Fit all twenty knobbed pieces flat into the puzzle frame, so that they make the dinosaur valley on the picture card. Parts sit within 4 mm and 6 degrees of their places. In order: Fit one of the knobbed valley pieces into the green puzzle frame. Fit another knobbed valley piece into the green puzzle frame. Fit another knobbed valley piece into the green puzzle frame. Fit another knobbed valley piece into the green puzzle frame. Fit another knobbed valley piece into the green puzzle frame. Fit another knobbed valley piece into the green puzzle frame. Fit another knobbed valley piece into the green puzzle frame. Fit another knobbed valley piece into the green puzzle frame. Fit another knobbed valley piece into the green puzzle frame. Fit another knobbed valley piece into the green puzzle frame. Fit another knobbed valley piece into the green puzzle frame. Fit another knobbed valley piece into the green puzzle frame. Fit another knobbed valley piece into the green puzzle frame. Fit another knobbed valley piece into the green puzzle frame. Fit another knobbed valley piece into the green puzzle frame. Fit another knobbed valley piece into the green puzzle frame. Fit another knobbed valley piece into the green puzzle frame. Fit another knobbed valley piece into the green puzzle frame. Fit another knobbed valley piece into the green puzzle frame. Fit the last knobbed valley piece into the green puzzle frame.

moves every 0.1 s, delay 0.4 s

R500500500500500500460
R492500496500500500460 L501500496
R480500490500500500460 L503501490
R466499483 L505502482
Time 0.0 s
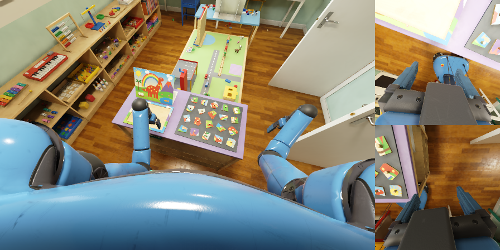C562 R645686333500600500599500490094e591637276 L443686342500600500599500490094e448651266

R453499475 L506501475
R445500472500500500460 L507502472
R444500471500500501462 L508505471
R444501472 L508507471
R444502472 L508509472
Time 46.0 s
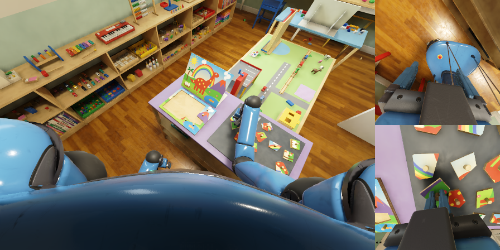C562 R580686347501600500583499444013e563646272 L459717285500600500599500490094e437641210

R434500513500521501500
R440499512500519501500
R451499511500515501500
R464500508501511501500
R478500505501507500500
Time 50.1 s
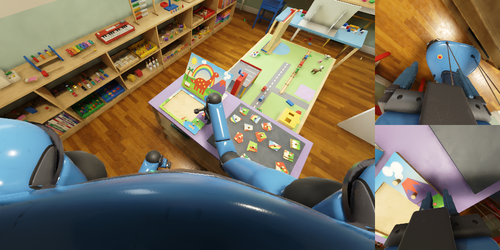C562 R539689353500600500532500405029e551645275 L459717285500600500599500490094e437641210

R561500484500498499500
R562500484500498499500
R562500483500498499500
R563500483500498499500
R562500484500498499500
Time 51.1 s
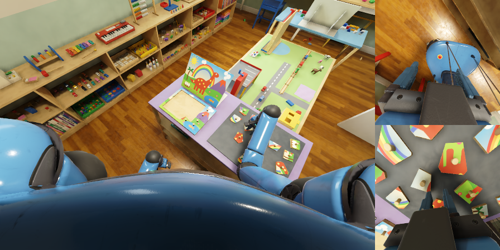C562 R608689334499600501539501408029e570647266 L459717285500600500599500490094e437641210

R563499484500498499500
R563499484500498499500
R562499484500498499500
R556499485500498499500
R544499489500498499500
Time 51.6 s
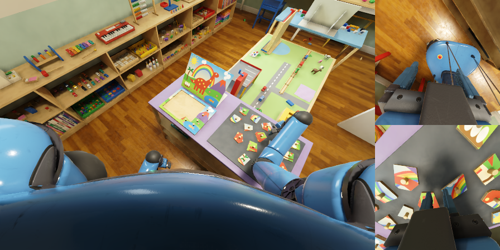C562 R642689325499600500543500410029e586642269 L459717285500600500599500490094e437641210

R531499493
R518499496
R509499498
hold
hold
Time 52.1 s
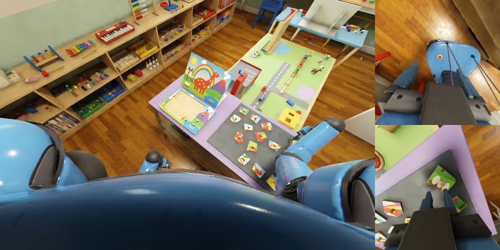C562 R673689316499600500547500412029e606630273 L459717285500600500599500490094e437641210

hold
hold
R499508501
R498516501
R499515501
R500511500
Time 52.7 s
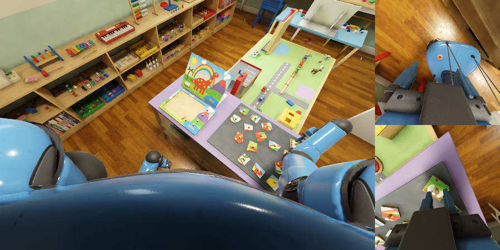C562 R678689315500600500547500412029e610627273 L459717285500600500599500490094e437641210

hold
hold
hold
R500500500
R500500500500500500472
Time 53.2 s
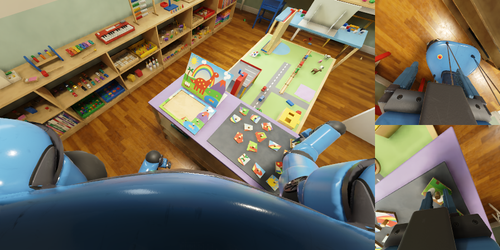C562 R678695315500600500547500412029e610626274 L459717285500600500599500490094e437641210

hold
hold
hold
hold
hold
R500498500
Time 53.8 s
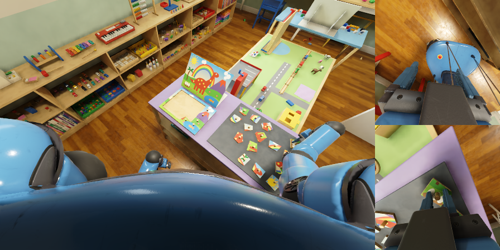C562 R678695315500600500547500412020e610627274 L459717285500600500599500490094e437641210

R500491500
R500483500
R500479500
R500481500
R500489500
R500496500
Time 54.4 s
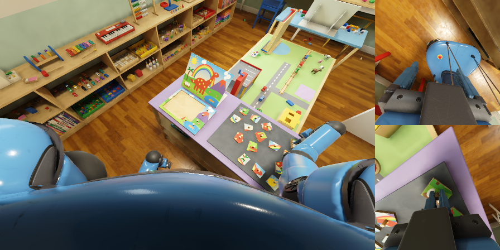C562 R678694315500600500547500412013e610627273 L459717285500600500599500490094e437641210

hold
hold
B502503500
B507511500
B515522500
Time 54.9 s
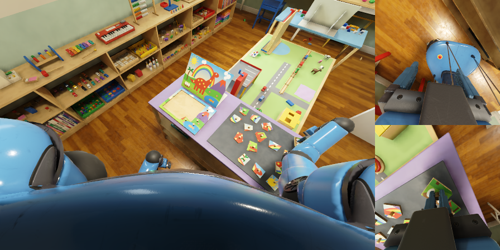C562 R678686315500600500547500412013e609627273 L459717285500600500599500490094e437641210

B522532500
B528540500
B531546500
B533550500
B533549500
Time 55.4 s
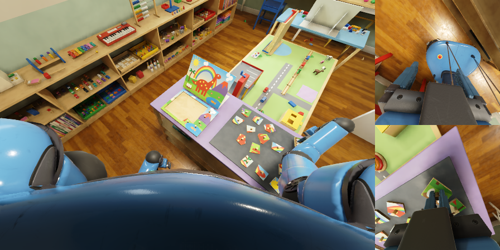C562 R677687316500600501547501412013e609627273 L458716286499600500599501490094e437641210

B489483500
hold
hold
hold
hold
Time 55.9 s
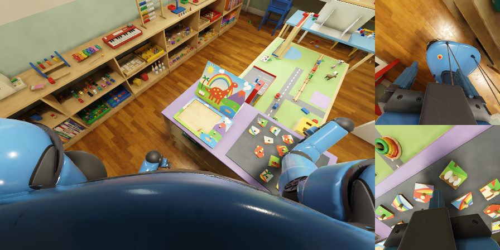C563 R678686315501600500547499412000e612627271 L460717284500600499599500490094e440641207

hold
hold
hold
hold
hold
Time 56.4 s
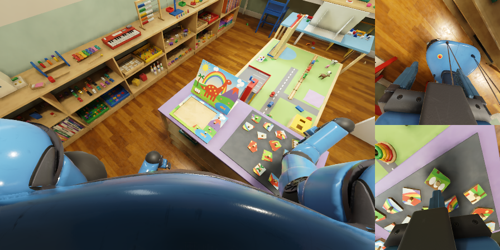C562 R677687317500600501547501412000e606627276 L458716286500600501599501490094e434641213

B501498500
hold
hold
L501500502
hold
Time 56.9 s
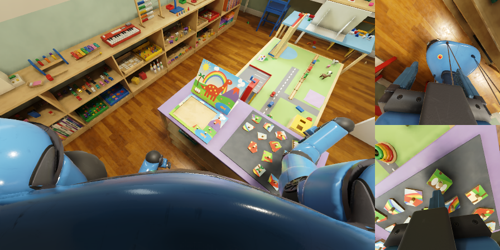C562 R679685316501600500547500412000e612627275 L461717286501600500599499489094e439641212

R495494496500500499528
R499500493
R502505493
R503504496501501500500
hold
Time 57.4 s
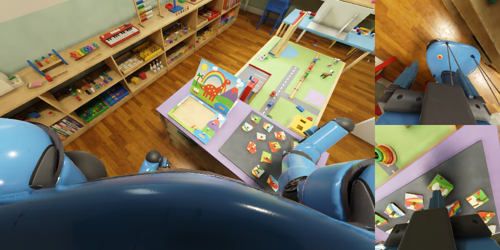C562 R678686315501600500547500412000e610627273 L460717285500600500599500489094e438641210

R498499499500500500500
R498498499
hold
hold
hold
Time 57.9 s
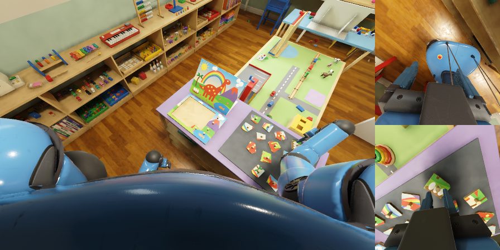C562 R677687313501600501546500411028e608629271 L459716285500600500599500490094e436641210

hold
hold
hold
hold
R500508500
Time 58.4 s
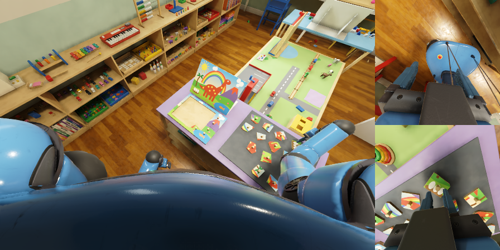C562 R677687313501600500547500412028e608629271 L459716285500600500599500490094e436641210

R500516499
R500516499
R500511500
R500505500
hold
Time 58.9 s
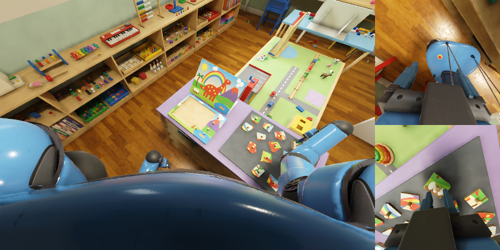C562 R677689313501600500547500412028e609629272 L459717285500600500599500490094e437641210

hold
R500493500
R500487500
R499485500
R499486500
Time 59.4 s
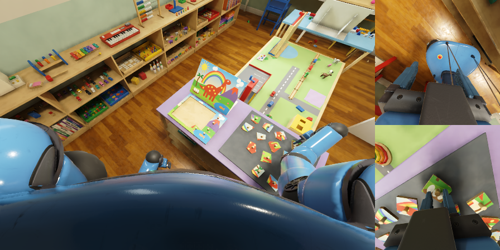C562 R678694313501600500547500412028e609629272 L459717285500600500599500490094e437641210

R500491500
hold
hold
hold
R500508500
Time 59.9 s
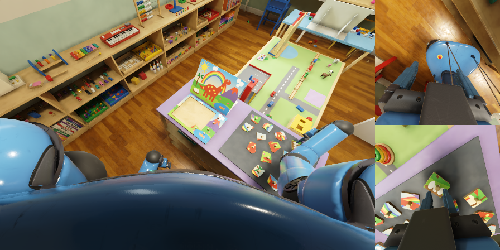C562 R677687313501600501547500412028e608629271 L459717285500600500599500490094e437641210

R500516500
R500516500
R500511500
R500505500
hold
R500500500
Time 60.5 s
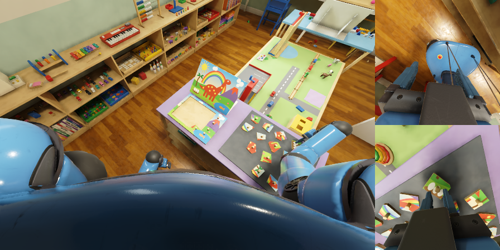C562 R677691313501600500547500411028e609629272 L459717285500600500599500490094e437641210

hold
R500499500
R500493500
R500487500
R499485500
R499486500
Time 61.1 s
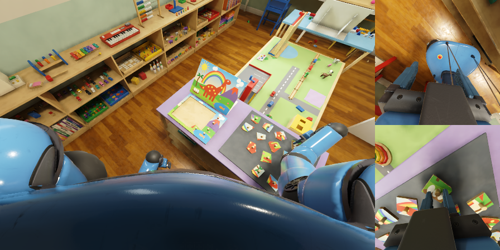C562 R678694313501600500547500412028e609629272 L459717285500600500599500490094e437641210

R500491500
hold
hold
hold
R500508499
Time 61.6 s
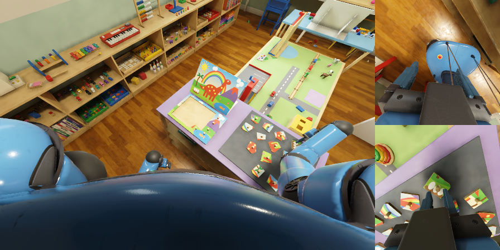C562 R677688313501600501547500411028e608629271 L459717285500600500599500490094e437641210

R500516499
R500516500
R500511501
R499505500
R500501500
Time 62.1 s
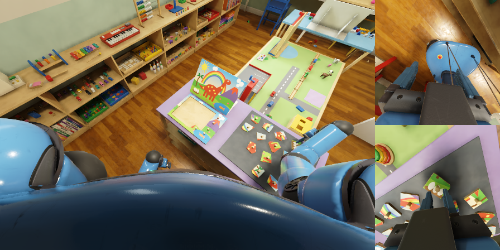C562 R678689313501600500547500412028e609629272 L459717285500600500599500490094e437641210

R500500500
hold
R500499500
R500493500
R500487500
R500485499
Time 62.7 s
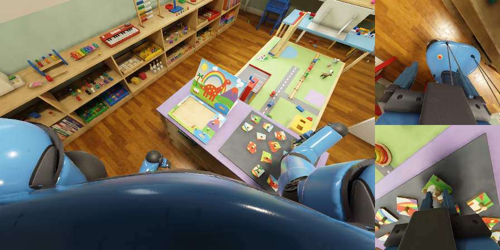C562 R677694313501600500547500412028e609629272 L459717285500600500599500490094e437641210

R500486499
R499491500
hold
hold
hold
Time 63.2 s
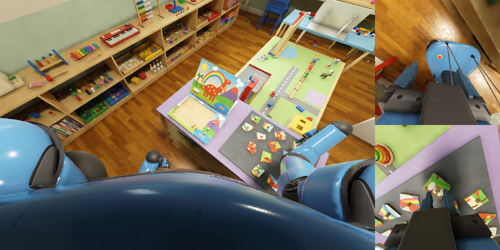C562 R678688313501600500547500412028e608629271 L459717285500600500599500490094e437641210

R500508500
R500516500
R500516500
R500511500
R500505500
hold
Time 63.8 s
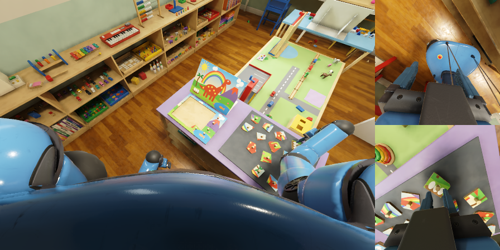C562 R677688313501600500547500412028e608629272 L459717285500600500599500490094e437641210

R500500500
hold
R500499499
R500493499
R500487500
R500485500
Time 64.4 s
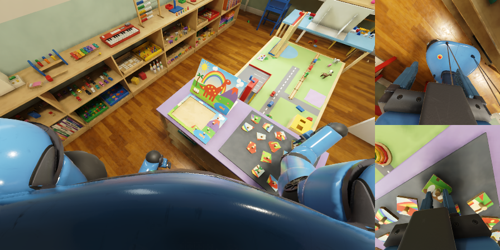C562 R677694313501600500547500412028e609629272 L459717285500600500599500490094e437641210

R500486500
R500491500
hold
hold
hold
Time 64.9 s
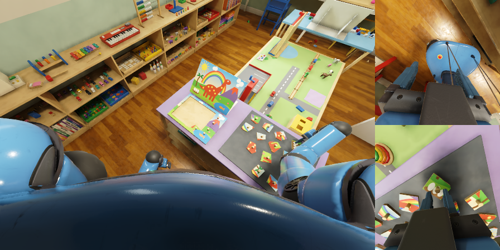C562 R677689313501600501547500412028e608629271 L459717285500600500599500490094e437641210

R500508500
R500516500
R500516500
R500511500
hold
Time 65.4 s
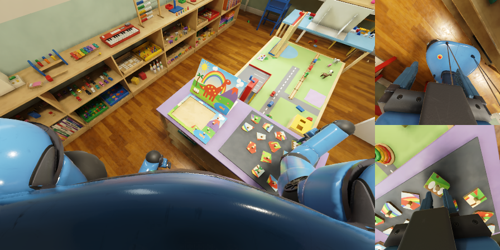C562 R678687313501600500547500412028e608629271 L459717285500600500599500490094e437641210

R499501500
hold
R500500500
hold
R500499500
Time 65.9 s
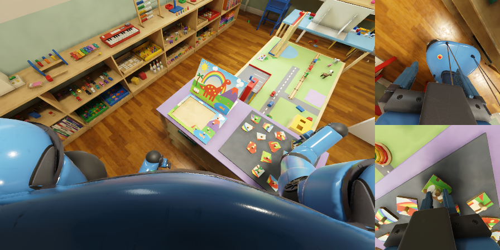C562 R677694313501600500547500411028e609629272 L459717285500600500599500490094e437641210

R500493500
R500487500
R500485499
R500486499
R500491500
hold
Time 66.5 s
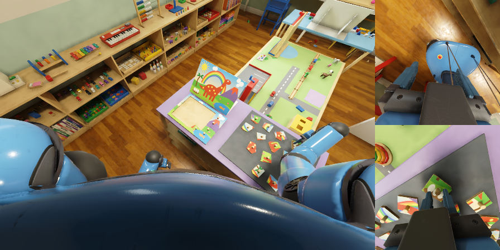C562 R677692313501600500547500411028e608629272 L459717285500600500599500490094e437641210

hold
hold
R502504500
R504507501
R503505501499500501500
R502503500
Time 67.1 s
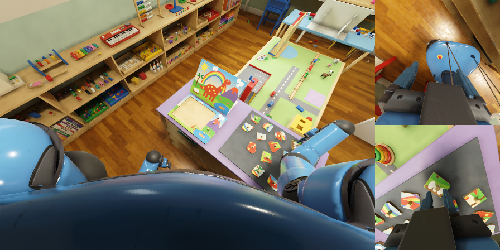C562 R677687313501600500547500412028e608629271 L459717285500600500599500490094e437641210

R501508500
R500514500
R500514500
R500511500
hold
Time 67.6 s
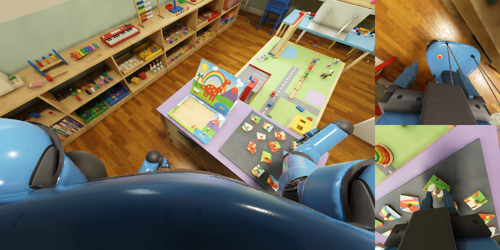C562 R679689313500600499547500412028e610627273 L459717285500600500599500490094e437641210

R500501500
hold
hold
R500499500500500500472
hold
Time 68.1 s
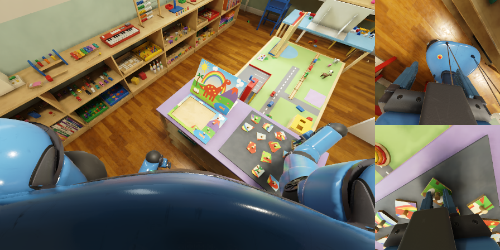C562 R679696313500600499547500412028e611626273 L459717285500600500599500490094e437641210

hold
hold
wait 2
R500499500
R500491500
R500482500
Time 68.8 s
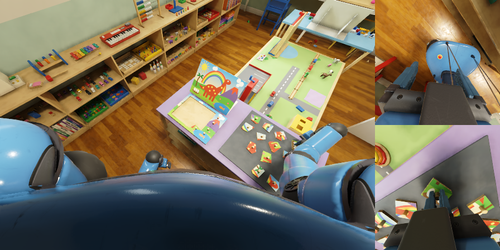C562 R679695313500600499547500412013e611626273 L459717285500600500599500490094e437641210

R499479500
R499481499
R500488500
R500496500
hold
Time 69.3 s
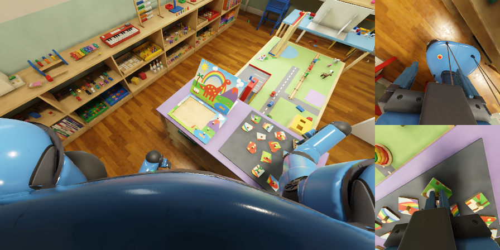C562 R679690313500600500547500412013e610627273 L459717285500600500599500490094e437641210

hold
B500501500
B504508500
B512520499
R498498501500500499500 B517528498
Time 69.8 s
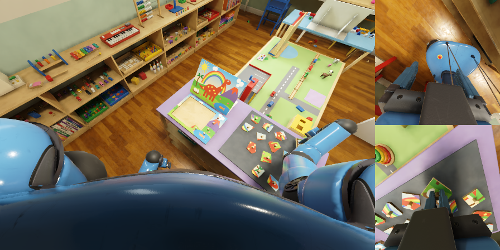C562 R679686313500600499547500412013e610627272 L459717285500600500599500490094e437641210

R496497504 B516526498
B510516499
hold
hold
hold
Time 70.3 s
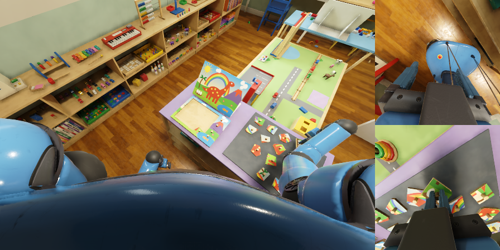C562 R679686313500600500547500412013e611627272 L459716285500600500599500490094e438641209

hold
hold
hold
hold
L501499499
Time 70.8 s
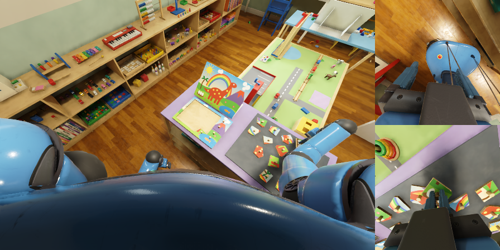C562 R678687314500600500547500411013e608627274 L458716286499600500599501490094e434641212

hold
hold
R496499502500499500500
R490498503
R480499506500497500500
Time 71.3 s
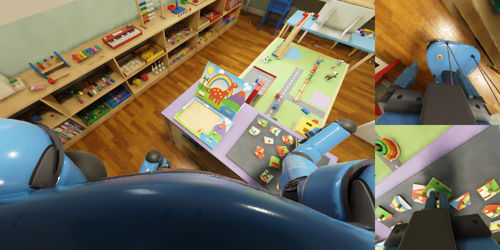C562 R679686313500600500547500412013e610627273 L459717285500600500599500490094e437641210

R469500509500494500500
R456501512500491500500
R445501515500490500500
R440500517500489501500
R439500518500489501500
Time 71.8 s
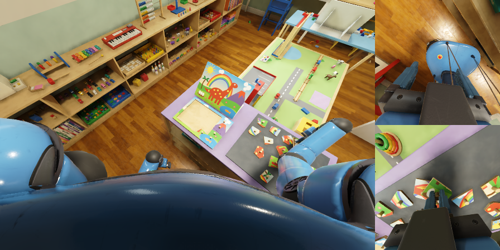C562 R673686315500600500550500413013e607630272 L459717285500600500599500490094e437641210

R439500518500489501500
R439500518500488501500
R439500517500488501500
R438501517500489501500
R438501518500489501500
